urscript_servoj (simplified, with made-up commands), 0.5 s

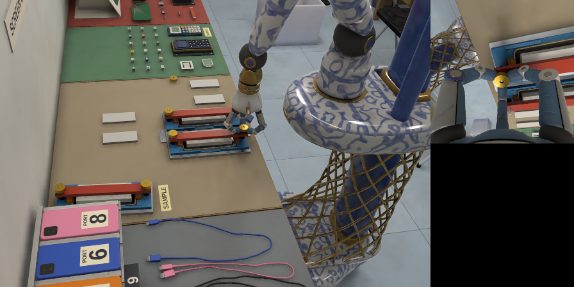R joints -28 29 -21 138 37 17 13, 358 44 46, 0 0 -100, 76 -65 0, 20, tips 0 -19 132, 15 9 132, -14 9 132. Torso joints 581. Base. Camera 686 1029 892, -18 -73 -66, -98 19 7
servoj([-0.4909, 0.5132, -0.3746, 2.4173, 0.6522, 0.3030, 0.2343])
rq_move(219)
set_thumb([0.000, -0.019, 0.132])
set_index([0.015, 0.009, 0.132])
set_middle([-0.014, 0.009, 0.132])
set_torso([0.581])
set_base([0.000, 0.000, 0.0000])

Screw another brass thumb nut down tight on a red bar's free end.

servoj([-0.7476, 0.5807, -0.6574, 2.4249, 0.9964, 0.4176, 1.1017])
rq_move(246)
set_thumb([0.000, -0.013, 0.128])
set_index([0.007, 0.004, 0.126])
set_middle([-0.006, 0.003, 0.126])
set_torso([0.580])
set_base([0.000, 0.000, 0.0001])
